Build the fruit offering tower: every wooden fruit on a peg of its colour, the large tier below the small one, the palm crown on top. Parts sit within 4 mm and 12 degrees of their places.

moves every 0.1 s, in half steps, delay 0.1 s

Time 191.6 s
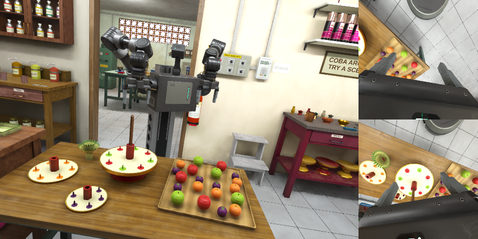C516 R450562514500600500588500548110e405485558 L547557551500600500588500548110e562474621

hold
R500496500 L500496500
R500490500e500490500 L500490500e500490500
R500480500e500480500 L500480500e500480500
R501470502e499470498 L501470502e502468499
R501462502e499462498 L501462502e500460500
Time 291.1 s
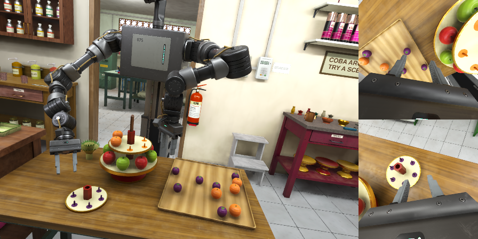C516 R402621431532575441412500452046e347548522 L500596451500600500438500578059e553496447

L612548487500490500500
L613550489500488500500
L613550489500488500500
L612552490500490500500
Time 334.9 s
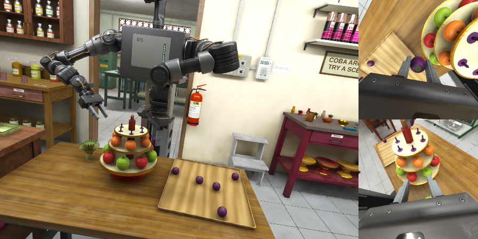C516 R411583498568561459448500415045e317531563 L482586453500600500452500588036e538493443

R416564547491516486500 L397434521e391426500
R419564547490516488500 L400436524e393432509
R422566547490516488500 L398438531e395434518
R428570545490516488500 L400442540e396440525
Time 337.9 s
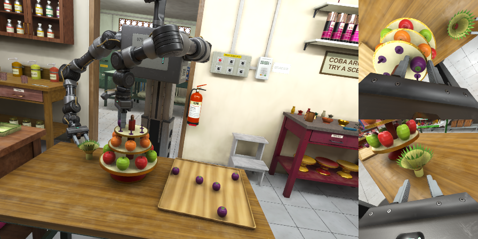C516 R383630514564537433427500431045e328545589 L441583480500600500452500588046e486486452

L500446500
L506416500
L517404499500498500500e526418499
L550416494500496500500
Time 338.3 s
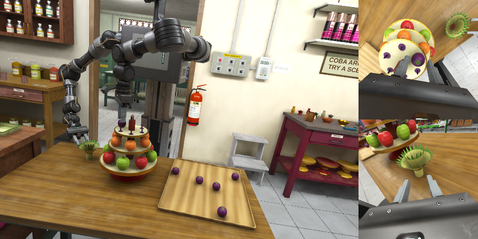C516 R383630514564537433427500431045e328545589 L441574480500600500452500588046e487479451

L582446489500492500500
L603492486502490499500
L609530484502490499500
L611556485502490499500
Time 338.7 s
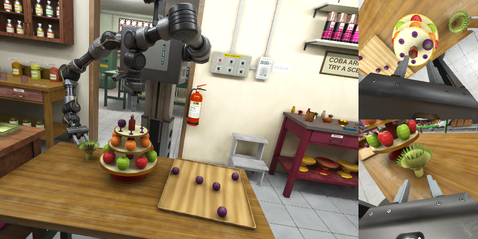C516 R383630514564537433427500431045e328545590 L454562479499600499448500585046e500469448

L605562485500490500500
L602564488500490500500
L603564489500490500500e596556490
L606566489500490500500e598552496
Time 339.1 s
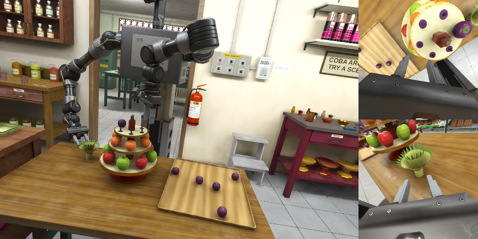C516 R383630514564537433427500431045e328545590 L475574476500600500442500582046e519479443

L605566488499490498500e605556503
R500500500 L603568489500490500500e614560514
L603568489500490500500
L603570489500490500500
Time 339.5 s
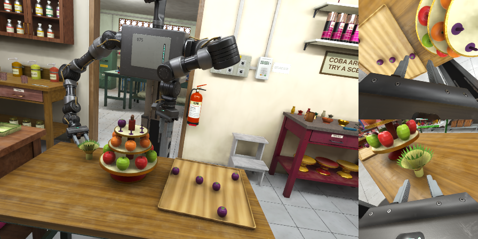C516 R383630514564537433427500431045e328545589 L495587474500600500437500578046e540490444

L600570489500490500500
L599570490500490500500
L599572490499488498500
L596574490499488498500
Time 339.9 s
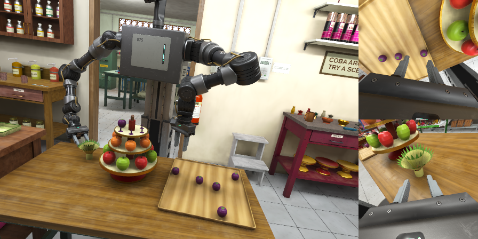C516 R383630514564537433427500431045e328545590 L515601471500600500432499573046e564501452

L590580489500490500500
L583582490498492501500e575544565
L574584492498492501500
L556580495
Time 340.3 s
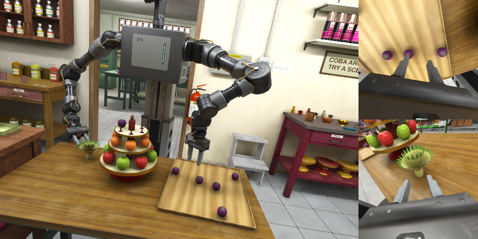C516 R383630514564537433427500431045e328545590 L531614470500600500427500569046e582509463

L533568496
L513542497
hold
hold
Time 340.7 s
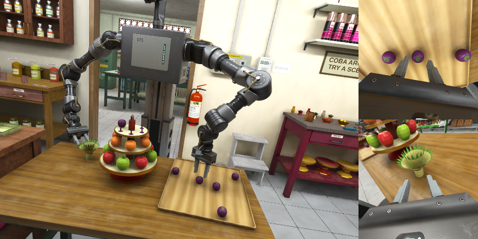C516 R383630514564538433427500431045e328545590 L541630469500600500425500566046e586516469

L498498501
hold
L500512500
L498532501
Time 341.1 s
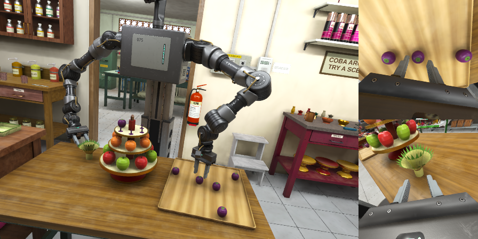C516 R383630514564537433427500431045e328545590 L541630469500600500425500566046e586516469

L498548501
L499548498
L500534497
L500518500
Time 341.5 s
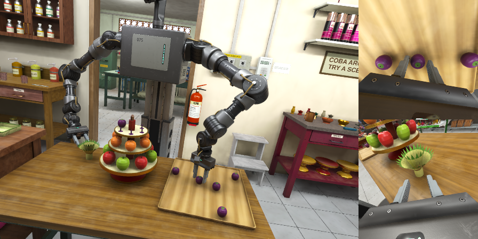C516 R383630514564537433427500431045e328545590 L541638469500600500425500567046e583521469

hold
hold
hold
L500498500500498500460
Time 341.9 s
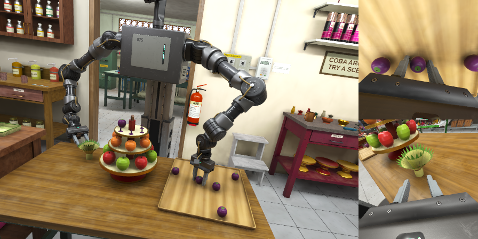C516 R383630514564537433427500431045e328545590 L541640469500600500425500566046e582522469

L500500500500498500460
L500500500500500500460
L500500500500500500460
L500500500500500500490
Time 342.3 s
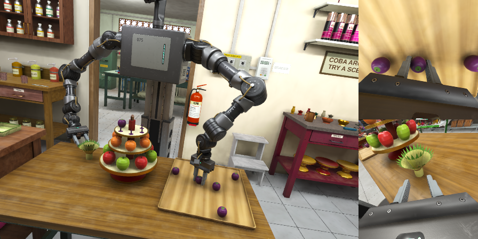C516 R383630514564537433427500431045e328545590 L541640469500600500425500566036e582522469

L500500500500500500490
L500486500500500500490
L497460500
L486432499
L469412497e499452480
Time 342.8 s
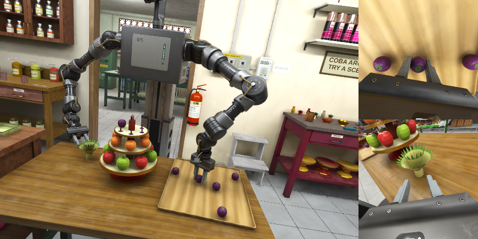C516 R383630514564537433427500431045e328545590 L541638469500600500425500566036e583520469

L449406496
L430404491
L417410491
L409416491
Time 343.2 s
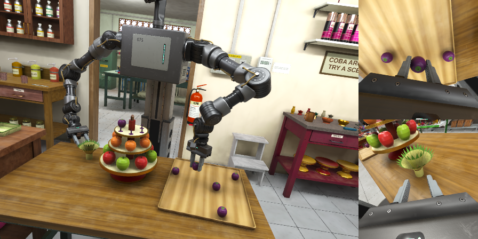C516 R383630514564537433427500431045e328545590 L532619468499600499425500566036e582511464

L404420492
L403424490e397458440
L403428490
L400430490
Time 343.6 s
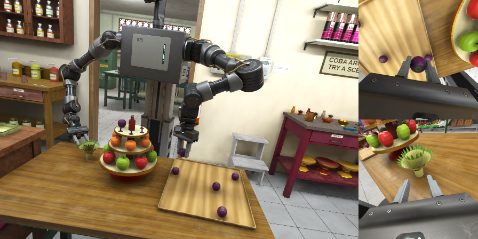C516 R383630514564537433427500431045e328545589 L514603466500600500425500566036e566504453

L397430490
L397432490e392446468
L396432491e384426474
L397434492e388424485
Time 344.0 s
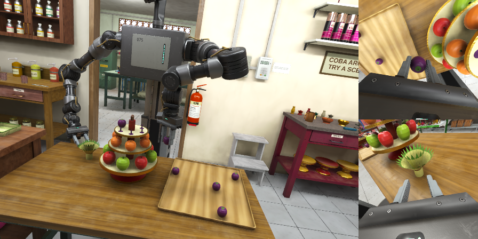C516 R383630514564537433427500431045e328545589 L494589464500600500425500566036e545495445

L395436494e397432492
L394438495e402450501
L392442496e401456507
L388446500e395450515
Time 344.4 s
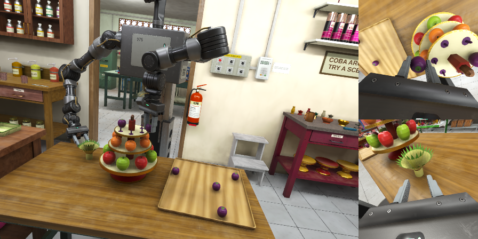C516 R383630514564537433427500431045e328545589 L473577463500600500425500566036e524482443

L389464507e395452521
L393490519e391480526
L411516525e407512523
L441536523e433530517
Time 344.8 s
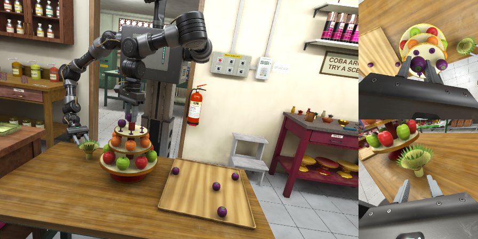C516 R383630514564537433427500431045e328545589 L454569463500600500425500566036e503474446

L472538513
L491522505
hold
hold
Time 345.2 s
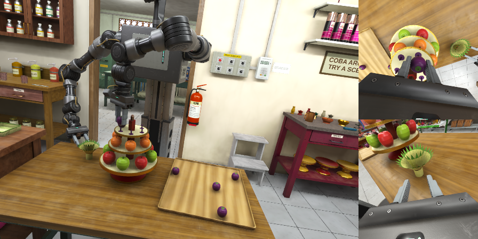C516 R383630514564537433427500431045e328545589 L443575467500600500425500566036e494478449

hold
L500518500
L502534499
L502542499
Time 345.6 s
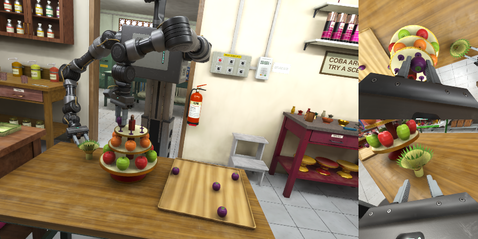C516 R383630514564537433427500431045e328545589 L443576467500600500425500566036e494479449

L502534499
L500520500
L501508502
L500500500
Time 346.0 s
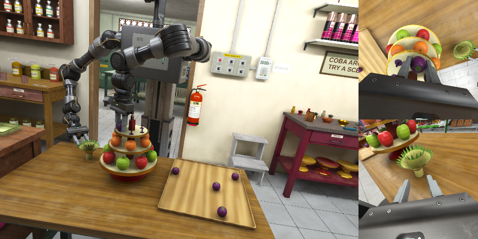C516 R383630514564537433427500431045e328545589 L443583467500600500425500566036e493485448

hold
hold
L500500500500500500510
hold
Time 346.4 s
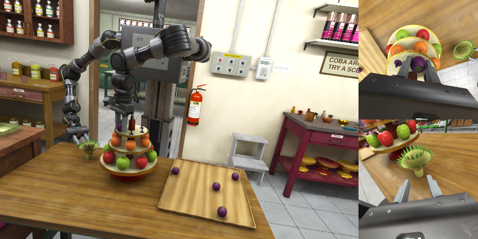C516 R383630514564537433427500431045e328545589 L443583467500600500425500566036e493485449

hold
hold
L500486500
L500460500
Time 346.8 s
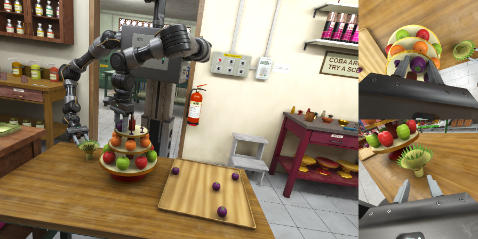C516 R383630514564537433427500431045e328545589 L443583467500600500425500566046e493485449

L515436496
L536424490
L567438480
L596466471
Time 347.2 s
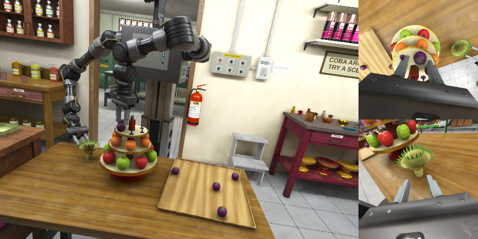C516 R383630514564537433427500431045e328545589 L445575467500600500425500566046e497477448

L616502470e611492480
L622524474e612508484
L618538482e609522490
L617546488e608534495
